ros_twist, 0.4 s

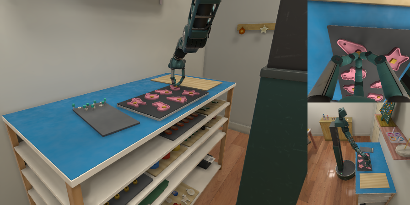R 479 -422 833, 0 0 -100, -90 44 0, 4, tips 0 -10 153, 10 6 153, -8 5 153. Base. Camera -139 509 1115, 61 -71 -34, -76 -65 -1

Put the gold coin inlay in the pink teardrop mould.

twist: {linear: {x: 0.002, y: 0.005, z: -0.013}, angular: {x: 0.00, y: 0.00, z: 0.00}}
gripper: {position: 0.000}
thumb: {thumb_x: 0.000, thumb_y: 0.000, thumb_z: 0.000}
index: {index_x: 0.000, index_y: 0.000, index_z: 0.000}
middle: {middle_x: 0.000, middle_y: 0.000, middle_z: 0.000}
cmd_vel: {linear: {x: 0.000, y: 0.000}, angular: {z: 0.000}}
